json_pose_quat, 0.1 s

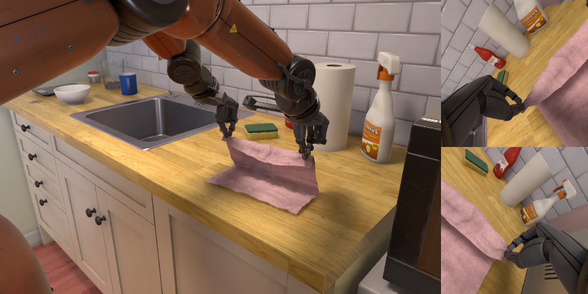R 698 31 101, 6 1 -100, 97 24 7, 0, tips 13 33 103, 14 46 104, 6 38 53, -8 36 47. L 639 226 104, 5 1 -100, -97 -25 -6, 0, tips 13 -34 103, 14 -46 104, 5 -38 53, -9 -36 47. Camera 179 -418 385, 52 77 -37, 82 -57 -2
{"right": {"position": [0.698, 0.031, 0.101], "rotation": [0.021, 0.614, 0.788, 0.026], "gripper": 0.000, "thumb": [0.013, 0.033, 0.103], "index": [0.014, 0.046, 0.104], "middle": [0.006, 0.038, 0.053], "ring": [-0.008, 0.036, 0.047]}, "left": {"position": [0.639, 0.226, 0.104], "rotation": [0.022, -0.791, 0.611, -0.017], "gripper": 0.000, "thumb": [0.013, -0.034, 0.103], "index": [0.014, -0.046, 0.104], "middle": [0.005, -0.038, 0.053], "ring": [-0.009, -0.036, 0.047]}}

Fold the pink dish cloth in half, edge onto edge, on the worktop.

{"right": {"position": [0.684, 0.024, 0.091], "rotation": [0.005, 0.597, 0.802, 0.008], "gripper": 0.001, "thumb": [0.013, 0.038, 0.101], "index": [0.015, 0.041, 0.102], "ring": [-0.008, 0.035, 0.047]}, "left": {"position": [0.610, 0.215, 0.090], "rotation": [0.004, -0.807, 0.590, -0.002], "thumb": [0.013, -0.039, 0.101], "index": [0.014, -0.041, 0.102]}}
